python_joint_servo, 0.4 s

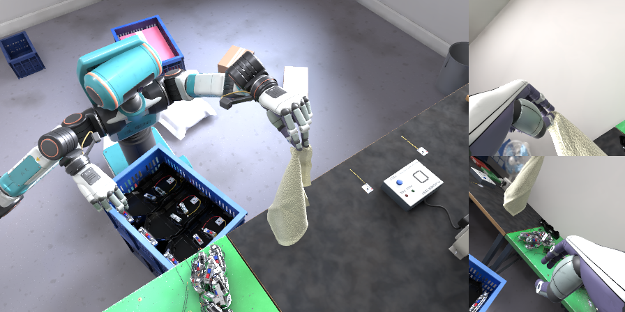R joints 132 60 -56 118 83 -90 43, 580 -200 918, 25 6 -97, 93 25 26, 30, tips 15 25 122, 23 70 123, 7 70 123, -9 31 79, -18 32 71. L joints 144 20 -55 51 41 -59 26, 842 179 1180, 79 0 -61, -61 0 -79, 0, tips 17 -44 119, 24 -59 122, 6 -57 122, -8 -28 64, -17 -31 56. Torso joints 21. Camera 1191 -187 1819, -51 30 -81, 55 83 -4
right.servo_j([2.313, 1.047, -0.986, 2.057, 1.451, -1.575, 0.743])
right.gripper.move(0.030)
right.move_thumb(0.015, 0.025, 0.122)
right.move_index(0.023, 0.070, 0.123)
right.move_middle(0.007, 0.070, 0.123)
right.move_ring(-0.009, 0.031, 0.079)
right.move_little(-0.018, 0.032, 0.071)
left.servo_j([2.510, 0.354, -0.965, 0.885, 0.714, -1.031, 0.453])
left.gripper.move(0.000)
left.move_thumb(0.017, -0.044, 0.119)
left.move_index(0.024, -0.059, 0.122)
left.move_middle(0.006, -0.057, 0.122)
left.move_ring(-0.008, -0.028, 0.064)
left.move_little(-0.017, -0.031, 0.056)
torso.move(0.021)

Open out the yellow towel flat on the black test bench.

right.move_thumb(0.015, 0.024, 0.122)
right.move_index(0.024, 0.070, 0.123)
right.move_ring(-0.009, 0.031, 0.078)
right.move_little(-0.018, 0.033, 0.070)
left.move_thumb(0.018, -0.057, 0.113)
left.move_index(0.022, -0.047, 0.118)
left.move_middle(0.006, -0.048, 0.118)
left.move_ring(-0.008, -0.028, 0.063)
left.move_little(-0.017, -0.031, 0.058)
